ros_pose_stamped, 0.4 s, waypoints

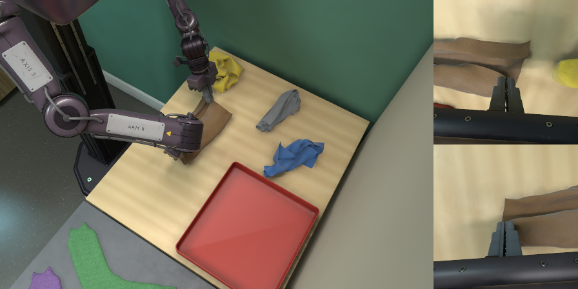R 400 -69 870, -29 10 -95, 0 99 11, 1. L 375 161 852, 36 -11 -93, 1 99 -11, 2. Base. Camera 799 -510 1957, -24 42 -88, 85 53 2
right_pose: {position: {x: 0.4001, y: -0.0692, z: 0.8701}, orientation: {x: 0.008, y: -0.988, z: -0.053, w: 0.145}}
right_gripper: {position: 0.0013}
left_pose: {position: {x: 0.3749, y: 0.1613, z: 0.8523}, orientation: {x: -0.005, y: 0.981, z: -0.056, w: 0.183}}
left_gripper: {position: 0.0017}
base: {forward: 0.0000, left: 0.0000, turn_left: 0.000}

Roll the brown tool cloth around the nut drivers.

right_pose: {position: {x: 0.3912, y: -0.0688, z: 0.8607}, orientation: {x: 0.013, y: -0.996, z: -0.052, w: 0.067}}
right_gripper: {position: 0.0000}
left_pose: {position: {x: 0.3740, y: 0.1602, z: 0.8477}, orientation: {x: -0.003, y: 0.978, z: -0.053, w: 0.201}}
left_gripper: {position: 0.0000}
base: {forward: -0.0001, left: -0.0001, turn_left: 0.000}
